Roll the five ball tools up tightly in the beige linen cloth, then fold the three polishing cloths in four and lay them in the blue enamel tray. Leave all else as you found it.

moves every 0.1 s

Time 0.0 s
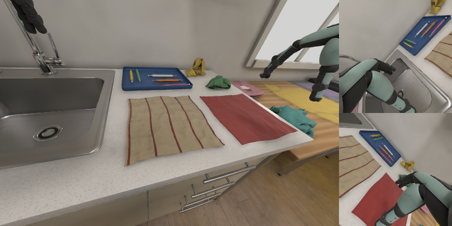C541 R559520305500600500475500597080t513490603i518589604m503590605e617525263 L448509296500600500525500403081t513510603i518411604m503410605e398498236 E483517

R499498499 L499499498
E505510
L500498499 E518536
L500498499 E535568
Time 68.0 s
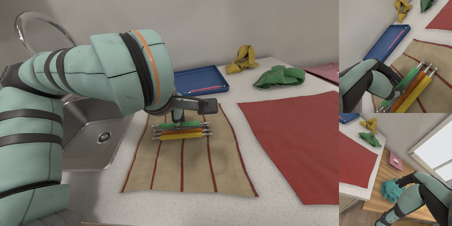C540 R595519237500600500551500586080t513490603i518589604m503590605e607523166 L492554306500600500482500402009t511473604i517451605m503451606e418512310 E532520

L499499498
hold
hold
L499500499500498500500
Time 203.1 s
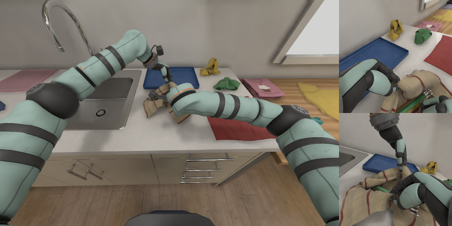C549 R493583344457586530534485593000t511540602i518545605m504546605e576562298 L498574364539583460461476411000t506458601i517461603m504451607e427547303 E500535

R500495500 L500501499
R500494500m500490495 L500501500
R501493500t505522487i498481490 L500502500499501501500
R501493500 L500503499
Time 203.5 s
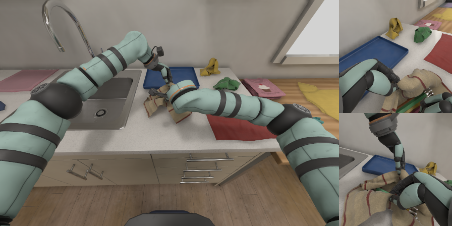C549 R493581345457585530534485593000t511539602i518545605m505546605e576561298 L498576365538583458459474412000t506458601i517461603m504451607e428548303 E500535

R500493500m499490495 L501504499499501500500
R500493499 L500504499
R500493499i497482491 L500504499499500500500
R500492499 L500503499499500501500
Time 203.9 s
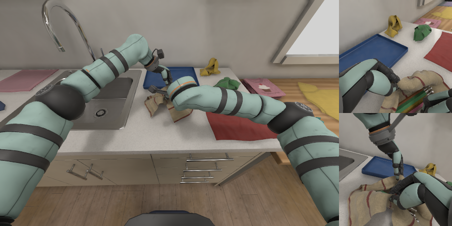C549 R493579345457585530534485593000t511540602i519544604m503546605e576560298 L498578365538582457459473413000t506458601i517462603m504451607e430549303 E500535

R500492500t505523487 L500503499499501501500
R501493500 L500504498
R500494499i497482490m501490495 L500504498499500500500
R500494499 L500503499
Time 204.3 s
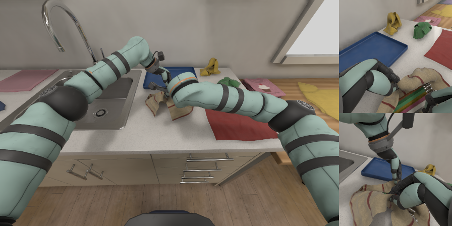C549 R493576346457585530534485593000t511540602i519544605m503546605e576558298 L498581365537581455458471414000t506458601i517461603m504451607e431550303 E500535

R500494499 L500502499500501500500
R500495499 L500502498
R500496499 L500501498
R500496499 L499500499499500500500
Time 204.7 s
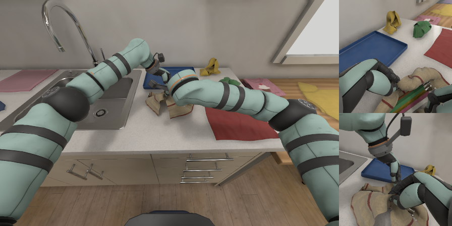C549 R493575346457585530534485593000t511540602i519544605m503546605e576557298 L498582365536581455458471414000t506458601i517462603m504451607e432550303 E500535

L499500499
hold
hold
hold
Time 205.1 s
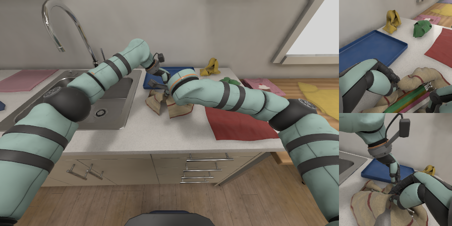C549 R493575346457585530534485593000t511540602i519544605m503546605e576557298 L498582365536581454458470415000t506458601i517462603m504451607e432551303 E500535

hold
L500498497
hold
hold
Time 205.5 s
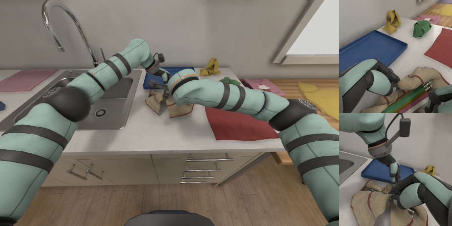C549 R493575346457585530534485593000t511540602i519544605m503546605e576557298 L498582365536581454458470414000t506458601i517462603m504451607e432551303 E500535

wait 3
R500498499
R500498500
R500497501
R501497502 L500498497
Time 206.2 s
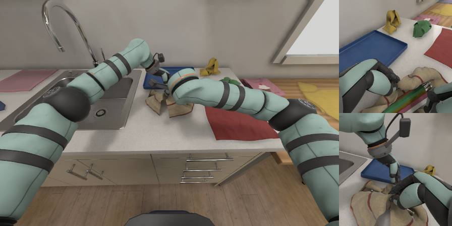C549 R493575346457585530534485593000t511540602i519544605m503546605e576557298 L498582365536581454458470414000t506458601i517462603m504451607e432551303 E500535

R501497503
R501497504
R501496504
R501496504 L499497499
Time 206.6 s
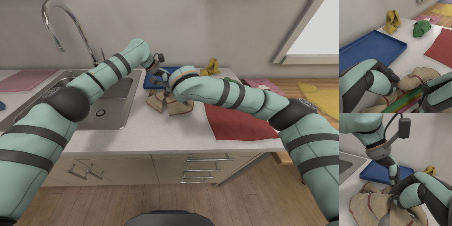C549 R494574349457585530534485593000t511540602i519544605m503546605e576557298 L498582365536581454458470415000t506458601i517462603m504451607e432551303 E500535

R500497504
R500497503 L500498498
R501497501
R501498500
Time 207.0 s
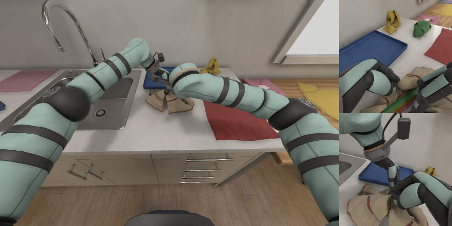C549 R494573350457585530534485593000t511540602i519544605m503546605e576557298 L498582365536581454458470414000t506458601i517462603m504451607e432550303 E500535

R500498500
hold
L500498498
hold
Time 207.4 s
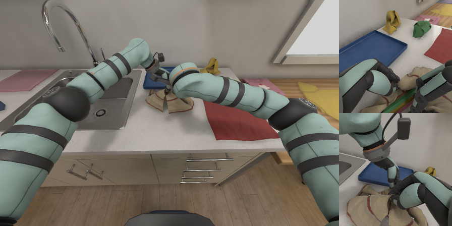C549 R494573351457585530534485593000t511540602i519544605m503546605e576557298 L498582365536581454458470414000t506458601i517462603m504451607e432550303 E500535

hold
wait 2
R500498499
R501497500
R501496501
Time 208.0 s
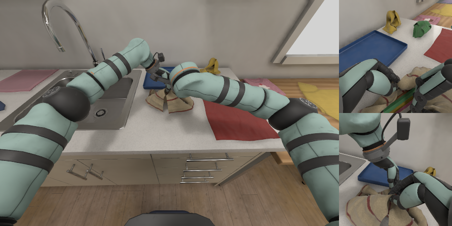C549 R494573351457585530534485593000t511540602i519544605m503546605e576557298 L498582365536581454458470415000t506458601i517462603m504451607e432550303 E500535

R500496502
R500496502
R501496502
R501496502
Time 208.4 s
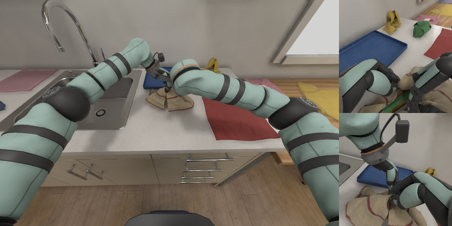C549 R495572353457585530534485593000t511540602i519544605m503546605e575556298 L498582365536581454458470415000t506458601i517462603m504451607e432550303 E500535

R500496502
R500496502
hold
R501497500
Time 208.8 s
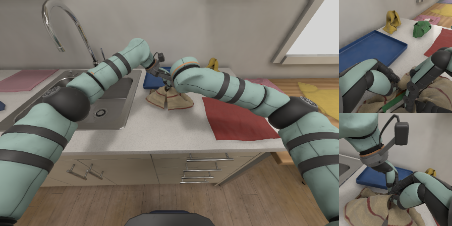C549 R495571354457585530534485593000t511540602i519544605m503546605e575556299 L498582365536581454458470415000t506458601i517462603m504451607e432550303 E500535

hold
hold
hold
hold
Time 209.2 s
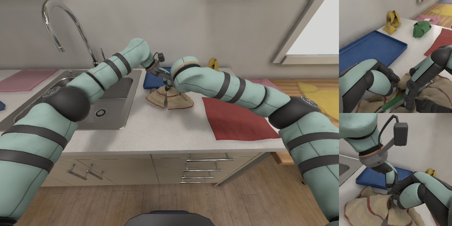C549 R495571354457585530534485593000t511540602i519544605m503546605e575556299 L498582365536581454458470414000t506458601i517462603m504451607e432550303 E500535

hold
R499499497
R499499496
R498500495
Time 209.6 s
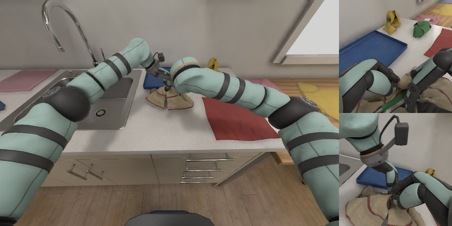C549 R495571353457585530534485593000t511540602i519544605m503546605e575556299 L498582365536581454458470415000t506458601i517462603m504451607e432550303 E500535

R498500493500501500500
R497500492
R497501491
R497501490
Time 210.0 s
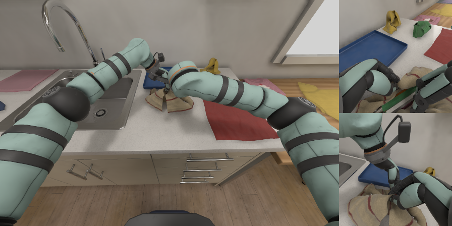C549 R493572350458585530535485592000t511540602i519544605m503546605e575556299 L498582365536581454458470415000t506458601i517462603m504451607e432550303 E500535

R496501490500501500500
R496502490
R497502490
R497502491
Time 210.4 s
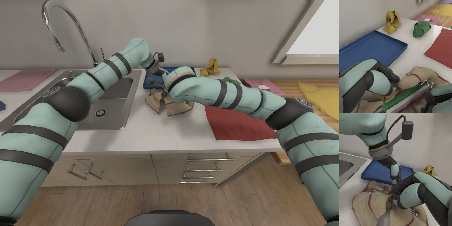C549 R492574347458585531536485592000t511540602i519544605m503546605e574557299 L498582365536581454458470415000t506458601i517462603m504451607e432550303 E500535

R497502492500501499500
R497503491
R497503491499501499500
R498503491499501499500
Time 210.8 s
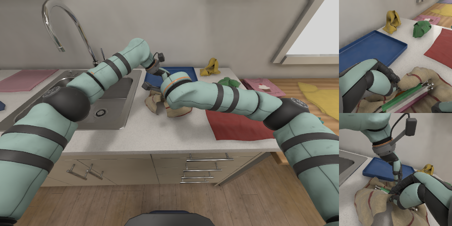C549 R491576344459586531537485592000t511540602i519544605m503546605e572557299 L498582365536581454458470415000t506458601i517462603m504451607e432550303 E500535

R497503491500501498500
R497504491500501498500e496498501
R497504491
R498504492499501499500
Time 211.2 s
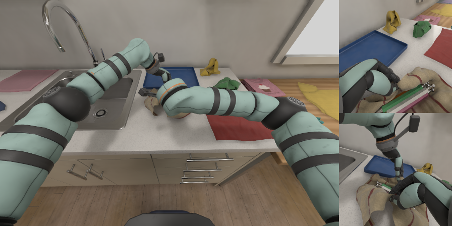C548 R489579340462587531538485591000t511540602i519544605m503546605e571557300 L498582365536581454458470414000t506458601i517462603m504451607e432550303 E500535

R498505492499501498500
R498505492499501498500
R498506492499501498500
R497506493499501498500
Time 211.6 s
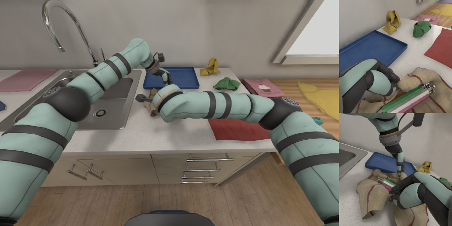C549 R489582337465589530539485591000t511540602i519544605m503546605e569558300 L498582365536581454458470415000t506458601i517462603m504451607e432550303 E500535

R497506493500500497500
R498506493500500497500
R499507493499501498500
R498507494499501498500
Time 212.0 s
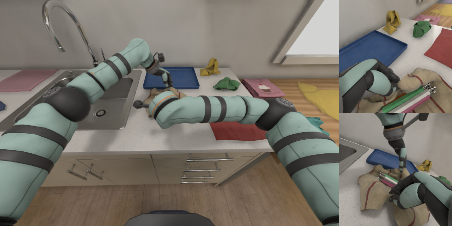C549 R488585335468590530539484591000t511540602i519544605m503546605e567558300 L498582365536581454458470415000t506458601i517462603m504451607e432550303 E500535

R498506495499500498500
R499505496499500498500
R499505496499501498500
R499505496499500498500
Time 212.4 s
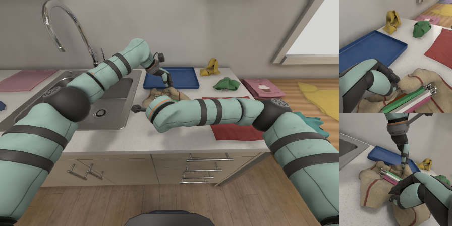C549 R487588334471591528539484591000t511540602i519544605m503546605e565559301 L498582365536581454458470414000t506458601i517462603m504451607e432550303 E500535

R499505496500500498500
R499505496500500498500
R499504497499500498500
R500503498
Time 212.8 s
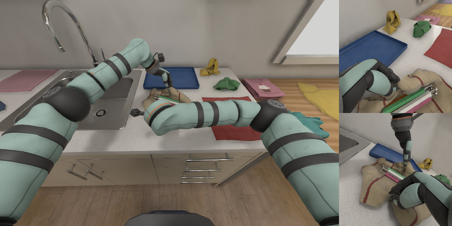C549 R487592333474593527538484591000t511540602i519544605m503546605e563560301 L498582365536581454458470414000t506458601i517462603m504451607e432550303 E500535

R500501498
hold
hold
R501496499
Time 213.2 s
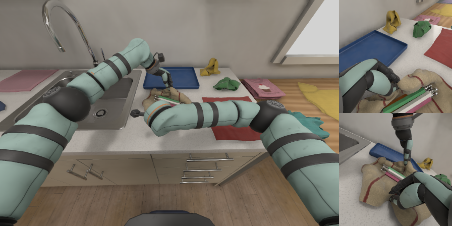C549 R487592332474593527538484591000t511540602i519544605m503546605e563561301 L498582365536581454458470415000t506458601i517462603m504451607e432550303 E500535

R501494500499499501500
R501491502498498502500
R501489504497498502500
R502487504497498502500
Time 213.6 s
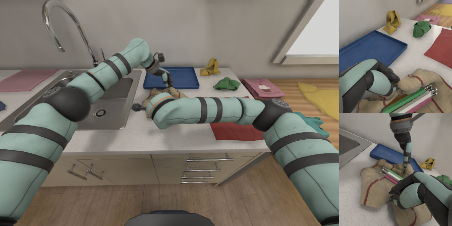C548 R487588334471593523536488592000t511540602i519544605m503546605e565559300 L498582365536581454458470414000t506458601i517462603m504451607e432550303 E500535

R502485505498498503500
R502485506498499502500
R502487506498499501500
R502487506
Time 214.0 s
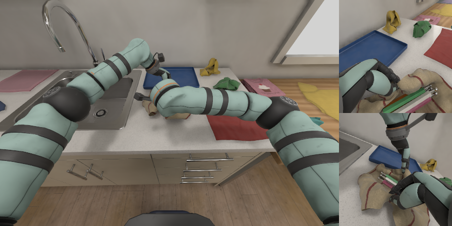C548 R488583337468593520535492593000t511540602i519544605m503546605e567557300 L498582365536581454458470414000t506458601i517462603m504451607e432550304 E500535

R503487507
R504487508
R505488508
R505489508
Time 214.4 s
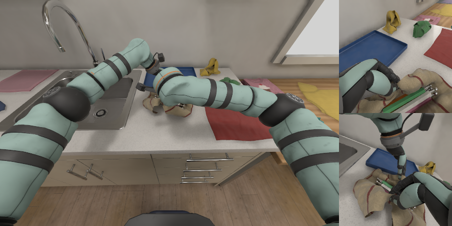C549 R490578341468593520535492593000t511540602i519544605m503546605e568554300 L498582365536581454458470415000t506458601i517462603m504451607e432550303 E500535

R505491509
R505494509
R505495509
R505495509
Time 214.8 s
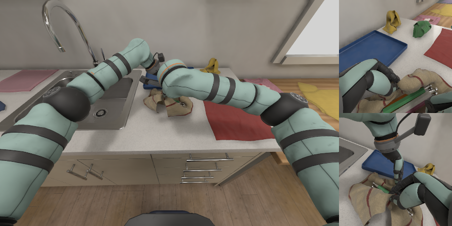C549 R492576346468593520535492593000t511540602i519544605m503546605e569554300 L498582365536581454458470414000t506458601i517462603m504451607e432550303 E500535

R504496509
R504497508
R504497507
R503497505
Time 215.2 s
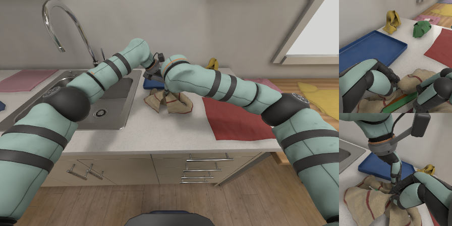C549 R494575350468593520535492593000t511540602i519544605m503546605e570554300 L498582365536581454458470414000t506458601i517462603m504451607e432550303 E500535

R502497502
R501498500
hold
hold
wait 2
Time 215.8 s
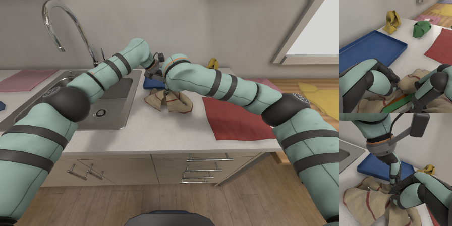C549 R494575350468593520535492593000t511540602i519544605m503546605e570554300 L498582365536581454458470414000t506458601i517462603m504451607e432550303 E500535

R500499499499499501500
R500501499498499502500
R500503499496498502500
R500504498494497503500
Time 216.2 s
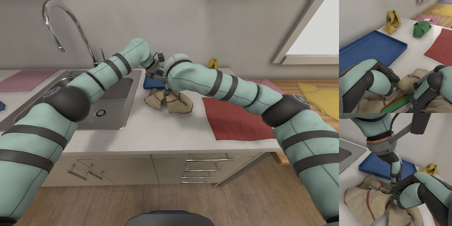C549 R494576350465592516533496594000t511540602i519544605m503546605e571555300 L498582365536581454458470414000t506458601i517462603m504451607e432550303 E500535

R500505498494497504500
R500506498494497504500
R500507498494497503500
R500507498495498503500
